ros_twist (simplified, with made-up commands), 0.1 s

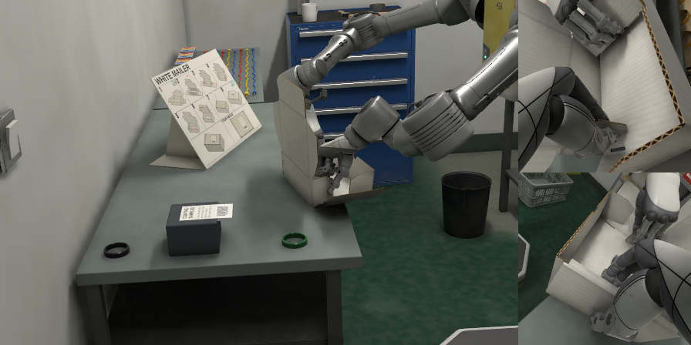R 568 -119 909, 0 0 -100, -23 97 0, 32, tips 15 30 133, 25 78 135, 7 79 135, -11 78 131. L 549 82 913, 30 22 -93, -61 79 -1, 0, tips 17 -41 133, 18 -54 135, 7 -48 68, -11 -47 60. Base. Camera 686 1707 1580, 2 -94 -35, -100 1 -6

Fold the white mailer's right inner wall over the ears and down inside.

right_twist: {linear: {x: 0.002, y: -0.009, z: -0.002}, angular: {x: 0.00, y: 0.00, z: 0.00}}
right_gripper: {position: 0.016}
right_thumb: {thumb_x: 0.001, thumb_y: 0.023, thumb_z: 0.000}
right_index: {index_x: -0.005, index_y: -0.023, index_z: -0.006}
right_middle: {middle_x: -0.009, middle_y: -0.017, middle_z: 0.000}
right_ring: {ring_x: 0.000, ring_y: -0.011, ring_z: 0.000}
left_twist: {linear: {x: 0.000, y: 0.000, z: 0.000}, angular: {x: 0.00, y: 0.00, z: 0.00}}
left_gripper: {position: 0.000}
left_thumb: {thumb_x: 0.000, thumb_y: 0.000, thumb_z: 0.000}
left_index: {index_x: 0.000, index_y: 0.000, index_z: 0.000}
left_middle: {middle_x: 0.000, middle_y: 0.000, middle_z: 0.000}
left_ring: {ring_x: 0.000, ring_y: 0.000, ring_z: 0.000}
cmd_vel: {linear: {x: 0.000, y: 0.000}, angular: {z: 0.00}}
